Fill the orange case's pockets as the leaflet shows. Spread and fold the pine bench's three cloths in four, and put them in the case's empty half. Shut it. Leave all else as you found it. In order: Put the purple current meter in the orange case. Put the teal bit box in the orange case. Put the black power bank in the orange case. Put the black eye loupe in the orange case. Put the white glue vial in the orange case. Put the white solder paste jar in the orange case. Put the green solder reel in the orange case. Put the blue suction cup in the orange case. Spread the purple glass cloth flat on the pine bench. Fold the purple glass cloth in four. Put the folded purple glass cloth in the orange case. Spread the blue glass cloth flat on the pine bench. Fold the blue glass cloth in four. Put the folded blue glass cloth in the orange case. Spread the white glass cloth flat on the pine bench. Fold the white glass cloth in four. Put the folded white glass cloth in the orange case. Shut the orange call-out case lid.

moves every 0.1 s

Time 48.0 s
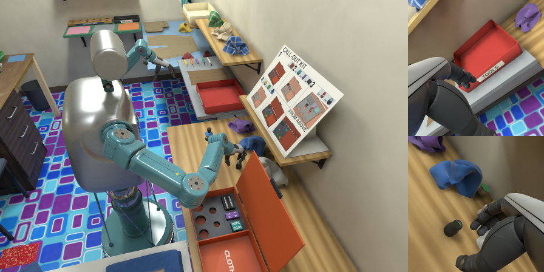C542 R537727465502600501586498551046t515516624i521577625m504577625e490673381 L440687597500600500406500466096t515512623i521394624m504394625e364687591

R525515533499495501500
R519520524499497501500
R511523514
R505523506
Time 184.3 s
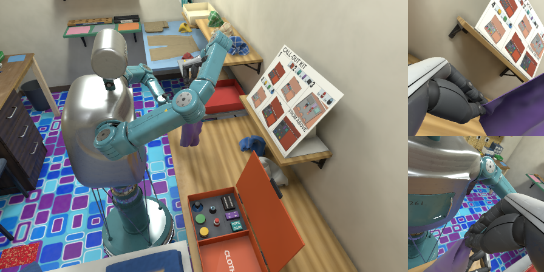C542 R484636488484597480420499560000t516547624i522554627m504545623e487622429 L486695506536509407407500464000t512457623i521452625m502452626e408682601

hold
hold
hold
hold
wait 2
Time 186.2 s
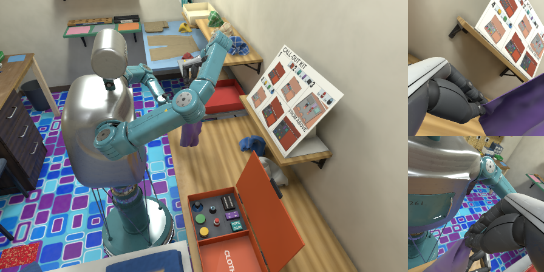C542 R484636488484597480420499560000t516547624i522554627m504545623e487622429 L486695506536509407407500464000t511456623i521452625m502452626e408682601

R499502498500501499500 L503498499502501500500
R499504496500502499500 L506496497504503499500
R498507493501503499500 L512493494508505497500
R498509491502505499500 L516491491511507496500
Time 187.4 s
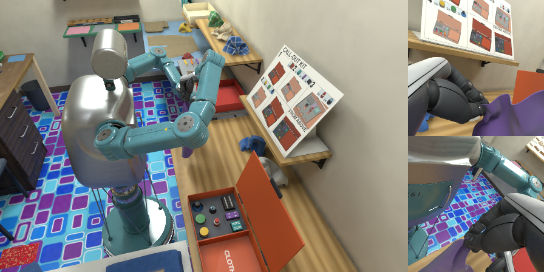C542 R481647477487599489434500575000t516545625i521554627m504545623e489628403 L504686496513545412403523497000t512457624i521452625m502451627e435653595

R497512489503506498500 L518489488514508496500e522458480
R497512488502506499500 L518489488514508496500e520459477
R497512489502506499500 L517490488514508496500e519463474
R497512489503506499500 L517490488513508495500e516467473
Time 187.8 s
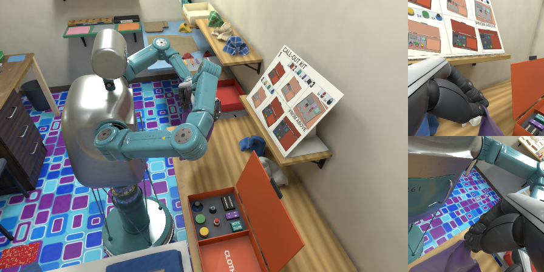C542 R479652472489599494441498581000t516545625i522554626m504545623e488631393 L511682491506561421405528514000t511457623i521452625m502451626e443637586

R497513489502506499500 L516493487513508496500e514473475
R497512489502506498500 L516493487514508496500
R497513490502506498500 L514492486514509496500
R497513490502506499500 L514493486513508495500
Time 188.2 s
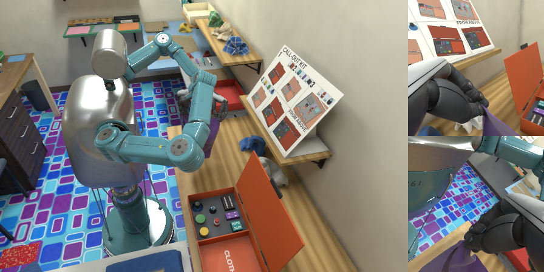C542 R478658468491600498448497585000t516545625i522554626m504545623e485634385 L518679486501575433409529531000t512456623i521452625m502451627e449627575

R497513490502505499500 L513494486513508495500e511491478
R497513490502505498500 L513495486513508496500
R497513490502505498500 L513496486513508496500
R497514490502505499500 L513497486514509495500
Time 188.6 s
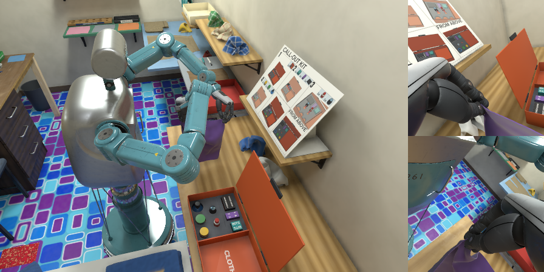C542 R477663464493600502455496589000t516545625i522554626m504545623e482638377 L523678481499586448416527547000t511456623i521452625m502451627e454625566

R498514491502505499500 L512496485514509495500
R498514490502506499500t503528486 L512496485513508496500e511501475
R497513490502506499500 L512496485513508496500e511506476
R497513490502505498500 L511497486513508495500e511506475
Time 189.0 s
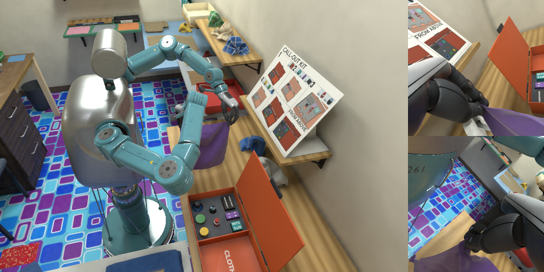C542 R476669460495600505462493592000t516546625i521553626m504545623e477641369 L528677475499594466424521562000t511456623i521452625m502451627e459626555

R498513491502505498500 L511498487512508495500e509501472
R497511492502504499500 L510497487511507496500e507499471
R497509493501504499500 L508498489509506497500
R498507495501503499500 L507498492508505497500
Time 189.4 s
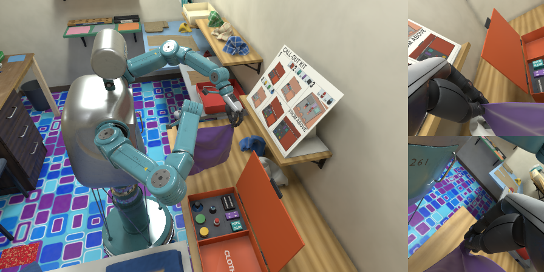C542 R475674457498600508468492594000t516546625i521553626m504545623e473644364 L532676471502598481432515572000t511456623i521452625m502451627e462627544

R500505497 L505499495505503498500
R499503498500501500500 L502499497503502499500
hold
L500500499
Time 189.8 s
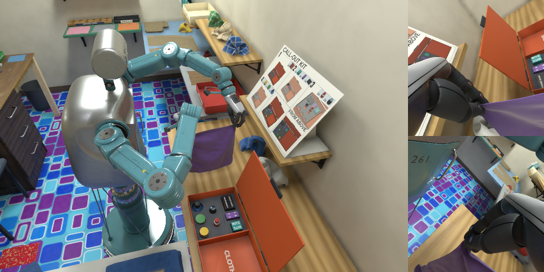C542 R475675456498600508469492595000t516546625i521553626m504545623e471645362 L533675470503599486435512575000t511456623i521452625m502451627e462627540

hold
hold
hold
hold
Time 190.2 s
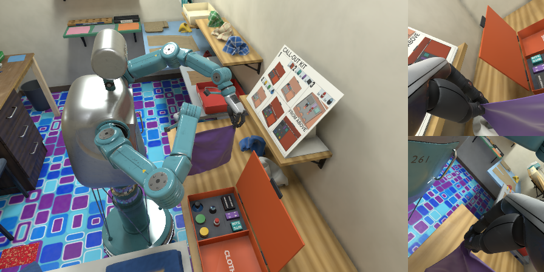C542 R475675456498600508469492595000t516546625i521553626m504545623e471645362 L533676469503599486435512575000t511456623i521452625m502451627e462627540

hold
hold
hold
hold
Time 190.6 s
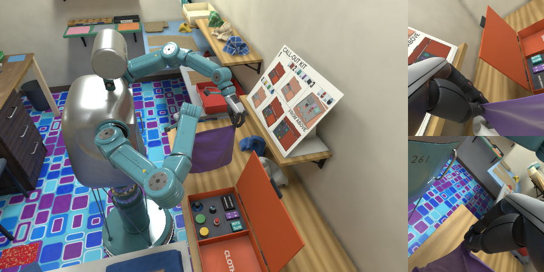C542 R475675456498600508469492595000t516546625i521553626m504545623e471645362 L533676469503599486435512575000t511456623i521452625m502451627e462627540

hold
hold
hold
hold
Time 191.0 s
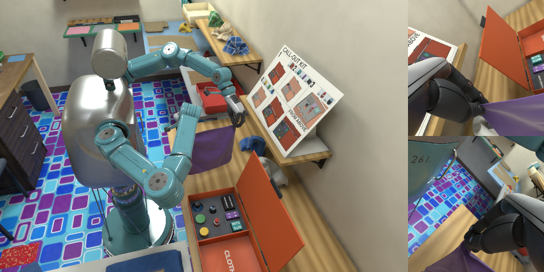C542 R475675456498600508469492595000t516546625i521553626m504545623e471645362 L533676469503599486435512575000t511456623i521452625m502451627e462627540

hold
hold
hold
hold
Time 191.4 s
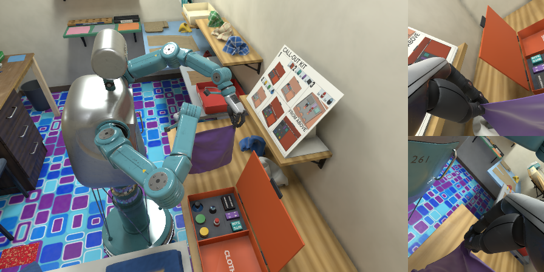C542 R475675456498600508469492595000t516546625i521553626m504545623e471645362 L533676469503599486435512575000t511456623i521452625m502451627e462627540

hold
hold
hold
hold
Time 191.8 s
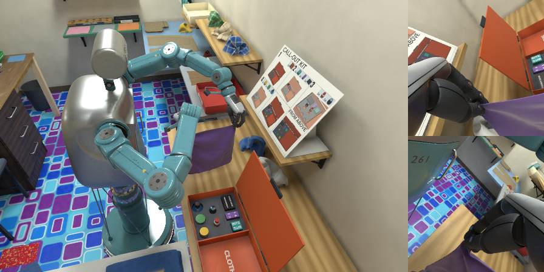C542 R475675456498600508469492595000t516546625i521553626m504545623e471645362 L533676469503599486435512575000t511456623i521452625m502451627e462627540

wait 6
R500501500 L500500501
R500503502 L500502502
R499505504 L500505505
R498509509499500500500 L498510509501501500500
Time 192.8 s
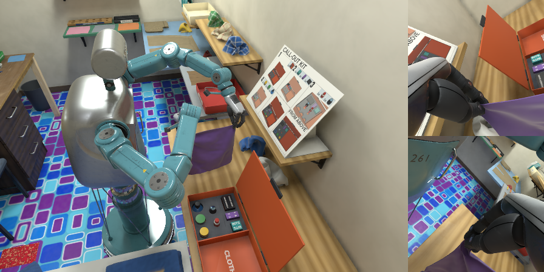C542 R475676457498600508469492595000t516546625i521553626m504545623e472645363 L533676470503599486435512575000t511456623i521452625m502451627e462627541

R496513513498501499500 L497513514
R495516518498501499500 L497515518500502500500
R494516522498501499500e515495519 L496516522
R495515524498500500500 L495515524500501500500
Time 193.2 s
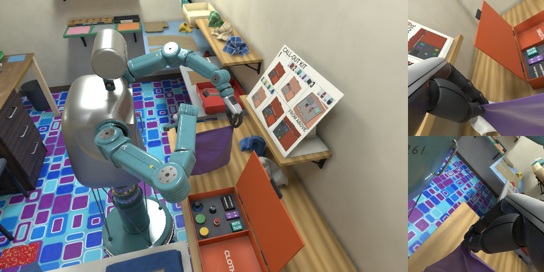C542 R473683464499600505470495595000t516546624i521554626m504545623e477645369 L532682477503599487437512577000t511456623i521452625m502451627e462630548

R494512525498500499500 L494512526501501500500
R494511526 L494510526e494501521
R493510527499501500500 L494510526501501500500e493502522
R494510527499501500500 L494510526500501500500e492503522
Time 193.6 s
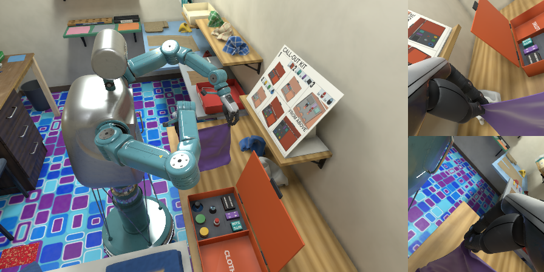C542 R470687474500600502471498596000t516546624i521554626m504545623e484643380 L530687488503599488438511577000t511456623i521452625m502451627e460631558

R494510527 L494510526500501500500
R494511526499500499500 L494511526
R493512525 L494512526501501500500
R494513525499500500500 L494513526
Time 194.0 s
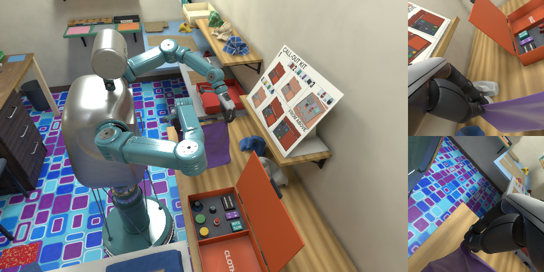C542 R468692485500600501471499596000t516546624i521553626m504545623e490643392 L527692499503599488439512578000t511456623i521452625m502451627e456633567

R495513525499501499500 L494514525500501501500
R494514524499501499500 L494515524500501501500
R494515524 L494515524500501500500e492509516
R494515524499500500500 L495514523501501500500e491508515
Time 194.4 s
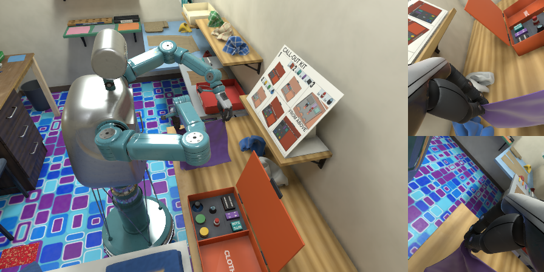C542 R466698496500600499472501596000t516546624i521553626m504545623e493645404 L525698509503599488439511579000t511456623i521452625m502451627e453638575

R494515523e503502529 L495515523501501500500e492509514
R495516523499501499500 L495517523e491510514
R495517523 L495517523500501500500e492512513
R495518522499500500500 L494518522e493514512
